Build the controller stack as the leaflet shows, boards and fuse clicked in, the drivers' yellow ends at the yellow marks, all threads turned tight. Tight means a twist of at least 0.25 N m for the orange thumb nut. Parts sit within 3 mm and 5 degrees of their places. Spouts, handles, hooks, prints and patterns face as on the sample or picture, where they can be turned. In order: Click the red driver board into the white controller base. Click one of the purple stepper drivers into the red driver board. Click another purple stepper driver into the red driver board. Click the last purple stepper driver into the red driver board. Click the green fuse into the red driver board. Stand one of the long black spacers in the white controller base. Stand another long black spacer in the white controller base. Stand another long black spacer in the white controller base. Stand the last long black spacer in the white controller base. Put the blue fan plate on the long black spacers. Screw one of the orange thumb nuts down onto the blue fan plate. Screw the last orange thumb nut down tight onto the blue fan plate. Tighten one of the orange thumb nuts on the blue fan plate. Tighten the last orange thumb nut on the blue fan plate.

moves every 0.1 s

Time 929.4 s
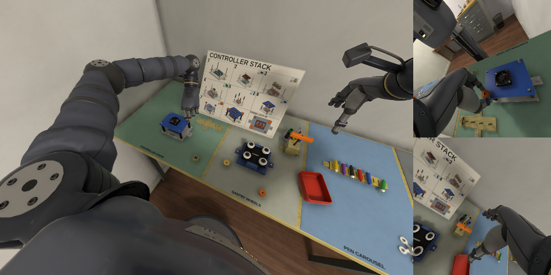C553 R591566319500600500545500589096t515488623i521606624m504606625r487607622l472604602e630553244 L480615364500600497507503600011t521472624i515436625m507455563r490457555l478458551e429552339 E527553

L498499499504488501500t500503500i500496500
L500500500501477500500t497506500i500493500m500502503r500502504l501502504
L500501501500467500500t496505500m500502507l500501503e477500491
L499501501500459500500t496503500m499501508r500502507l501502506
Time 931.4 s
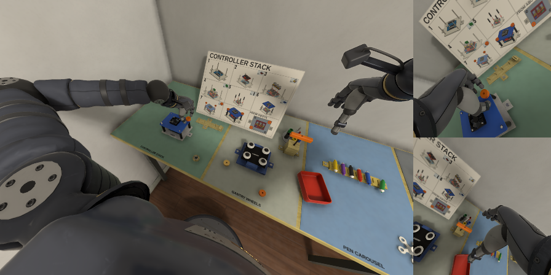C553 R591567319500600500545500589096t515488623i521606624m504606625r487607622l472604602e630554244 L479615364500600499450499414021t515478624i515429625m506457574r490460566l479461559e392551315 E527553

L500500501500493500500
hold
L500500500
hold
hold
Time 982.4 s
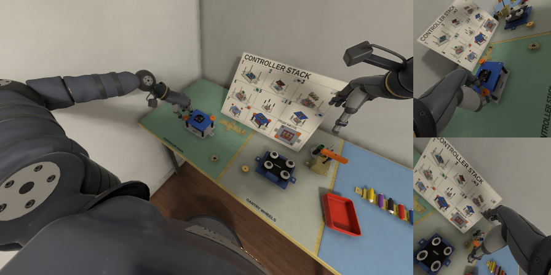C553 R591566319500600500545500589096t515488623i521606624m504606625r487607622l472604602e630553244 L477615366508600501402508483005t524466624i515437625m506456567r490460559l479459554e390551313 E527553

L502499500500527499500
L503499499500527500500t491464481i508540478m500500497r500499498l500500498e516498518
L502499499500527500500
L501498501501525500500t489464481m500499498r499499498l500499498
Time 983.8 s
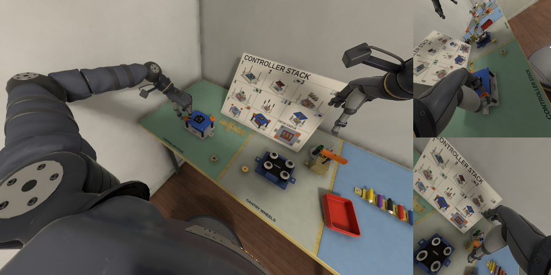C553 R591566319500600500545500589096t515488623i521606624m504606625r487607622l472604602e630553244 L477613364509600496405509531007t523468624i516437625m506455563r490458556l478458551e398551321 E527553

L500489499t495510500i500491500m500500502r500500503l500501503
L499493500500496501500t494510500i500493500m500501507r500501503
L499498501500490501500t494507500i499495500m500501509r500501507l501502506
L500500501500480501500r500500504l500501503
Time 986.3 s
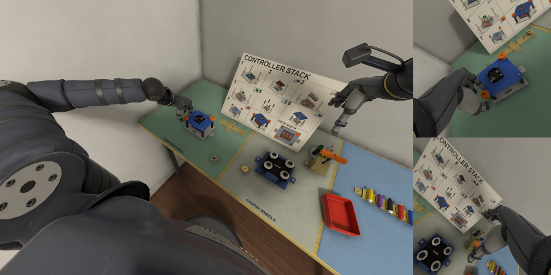C553 R591566319500600500545500589096t515488623i521606624m504606625r487607622l472604602e630553244 L477615365500600500438500421020t515478625i515429625m506457574r490459566l479461559e390551312 E527553

L500500500
hold
Lt500495500i500503501
L499501500502500498500t500494500
L499501499504500497500t500494500i500504500
L499501498505500496500t500494500i500507500
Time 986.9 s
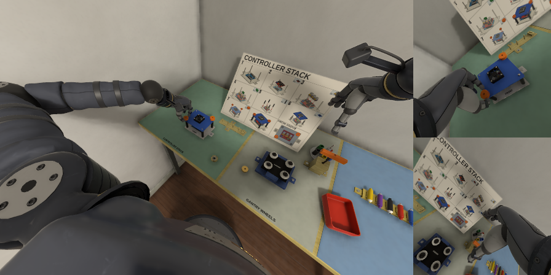C553 R591566319500600500545500589096t515488623i521606624m504606625r487607622l472604602e630553244 L477615365503600504438505421013t515473625i515432626m506457574r490459566l479461559e389551311 E527553

L499500498504500497500t500495500
L499500499502501498500t500500499i500506500
L500500501501502499500t500493498i501508498
L500500501500505500500t502477492i504523491m500500498r500500498l500500498
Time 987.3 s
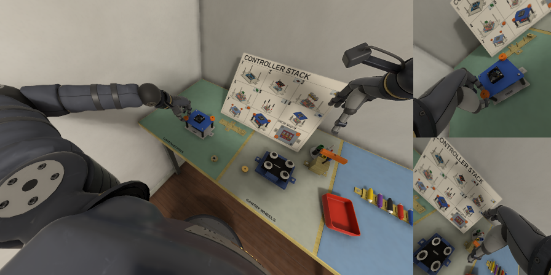C553 R591566319500600500545500589096t515488623i521606624m504606625r487607622l472604602e630553244 L477615365506600507437509423009t515471624i515437626m506457574r490459566l479461559e388551309 E527553

L500500500500509501500t504463483i507534482m500500497r500500497
L499500500500516500500t505459480i508538479m500500497l501500497
L499500500500522500500m500500497r500500497
L500500501500525500500m500500497r500500497l501499498
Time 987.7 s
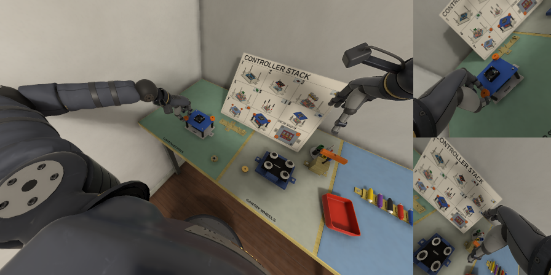C553 R591566319500600500545500589096t515488623i521606624m504606625r487607622l472604602e630553244 L477615366506600505420508441006t520468624i515437625m506456570r490459562l479461556e387551309 E527553

L500500501500526500500t500461481i508538479m500500497l500500498
L501500500500527500500t497462481m500500497r500500497l500500498
L502500499500527500500
L503499498500527500500t495462481m500500497r500499497l500499498
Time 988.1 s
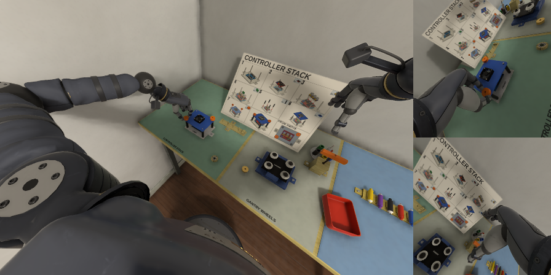C553 R591566319500600500545500589096t515488623i521606624m504606625r487607622l472604602e630553243 L476615366507600503405508470006t523467624i515438625m506456567r490459559l479460554e390551311 E527553

L503499497499527500500
L502499498500527499500t494462481i508539478m500500497r500499498l500499498
L502499498500527499500e514499516
L502499498500527500500t491463481m500499498r499499498
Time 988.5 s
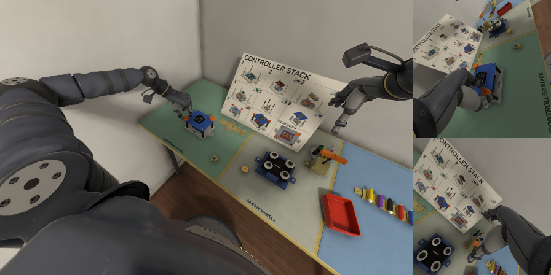C553 R591566318500600500545500589096t515488623i521606624m504606625r487607622l472604602e630553243 L477615366509600499401509511004t527466624i515437625m507456564r490458557l478459552e395552317 E527553

L502499497500526500500t488464481l500499499
L502499496499517500500
Lt484464481r500499499
L501499495500503501500
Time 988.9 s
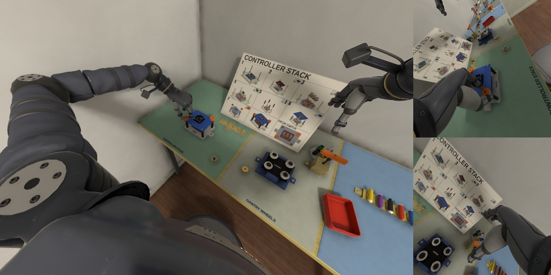C553 R591566318500600500545500589096t515488623i521606624m504606625r487607622l472604602e630553243 L477615366509600497405509529004t529466623i515438625m507455563r490458556l478458551e399553321 E527553

Lt483464481i508539477r500499500
hold
L501499502t492471486i506532484
L501500503t498490497i502511497
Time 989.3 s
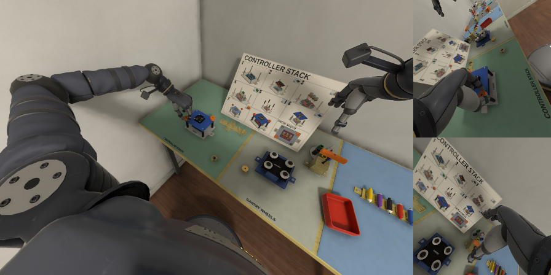C553 R591566319500600500545500589096t515488623i521606624m504606625r487607622l472604602e630553244 L477615365508600496405509531004t519466624i517439625m507455563r490457556l478458551e399553322 E527553

L501499506501499500500t505501500i499498501
L501496505500499500500t505502500i499496500
L500492503t503503500i499496500
L500489502t500503499i499496499
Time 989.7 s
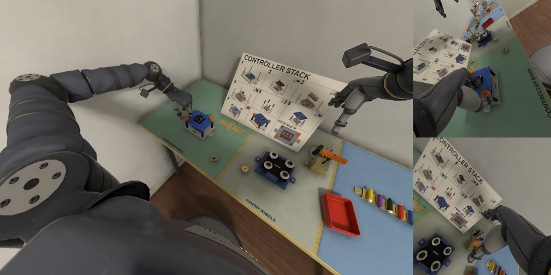C553 R591566319500600500545500589096t515488623i521606624m504606625r487607622l472604602e630553243 L477613365508600497405509530010t525470624i516434625m507455563r490457556l478458551e399552321 E527553

L500489500t494510500i499493500m500501505r500502504l501502502
L500493499500495501500t492509500i499495500m500502507r500501503l500501503
L500498499500490501500t493506501m500501509r500502507l501502506
L499500500500481501500t495502500l500500504
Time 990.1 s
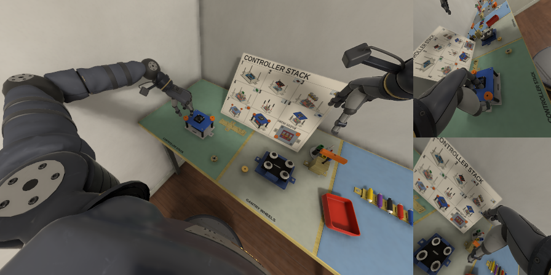C553 R591566319500600500545500589096t515488623i521606624m504606625r487607622l472604602e630553244 L477611365508600497402508520020t517478624i515429625m507457571r490459561l478460555e397552320 E527553

L499500500501472502500r500500504l500501502
L500499499501465503500m500500502r500500502l500500502
L501499498500463503500t499500500m500500502r500500502
L501499499499463502500
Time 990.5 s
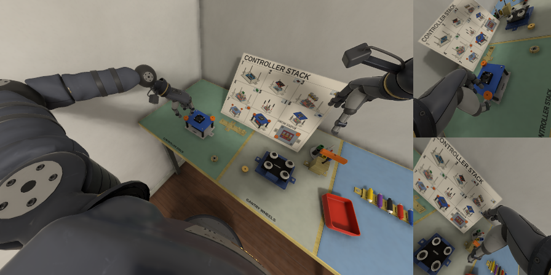C553 R591566319500600500545500589096t515488623i521606624m504606625r487607622l472604602e630553244 L477611365504600501405504471020t516478624i515429625m507457574r490459565l478460558e391551313 E527553

L501499500499464502500r500500502l501500501
L500499500499465502500r500501501l501500501
L500499500499467502500
L500499501499473501500l500501501
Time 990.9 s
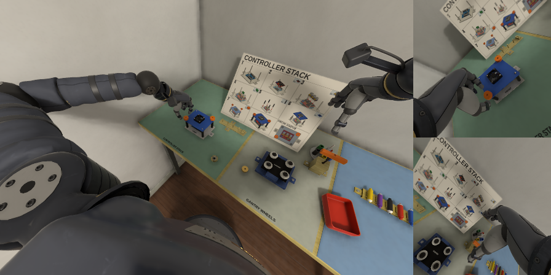C553 R591566319500600500545500589096t515488623i521606624m504606625r487607622l472604602e630553244 L477610365501600500429501429020t515478624i515429625m507457574r490460566l479460559e389551311 E527553

L501499501500482501500
L500500501500490501500
hold
hold
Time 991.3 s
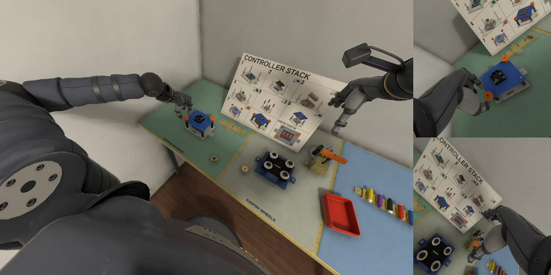C553 R591566319500600500545500589096t515488623i521606624m504606625r487607622l472604602e630553244 L477610366500600500439500421020t515478624i515429625m507457574r490460566l478461559e390551312 E527553

hold
hold
L501502499
L501504499499501500500
L500508499e501498502
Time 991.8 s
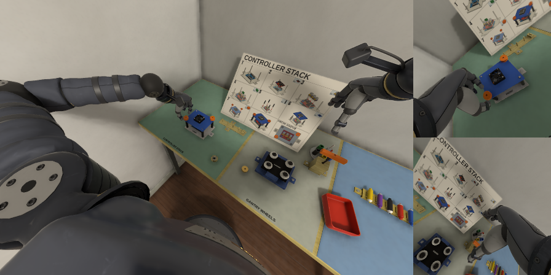C553 R591566319500600500545500589096t515488623i521606624m504606625r487607622l472604602e630553244 L477612365500600499438499421020t515478624i515429625m507457574r490460566l478461559e390551312 E527553

L500509500e501499502
L500508500e501500502
L500506500e500501501
Le500500500
